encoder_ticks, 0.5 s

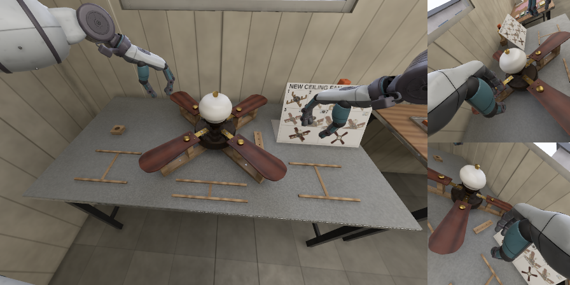R joints 146 71 -119 124 81 -48 25, 646 -261 274, 1 0 -100, 85 52 1, 43, tips 21 26 153, 34 90 154, 9 90 155. L joints 139 66 -110 102 111 -52 -22, 730 312 301, 1 -1 -100, -63 78 -1, 32, tips 22 -32 153, 34 -84 155, 9 -84 155. Torso joints 428. Base. Camera 217 13 619, 66 11 -75, 16 -99 0
3708,2855,699,3454,2969,1498,2330,43,21,26,153,34,90,154,9,90,155,3629,2802,793,3209,3313,1461,1799,32,22,-32,153,34,-84,155,9,-84,155,428,0,0,2048

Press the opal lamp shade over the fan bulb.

3707,2854,698,3453,2969,1498,2330,43,21,25,153,34,90,154,9,90,155,3648,2924,764,3231,3191,1466,1942,32,22,-32,153,33,-84,154,9,-84,155,429,0,0,2048
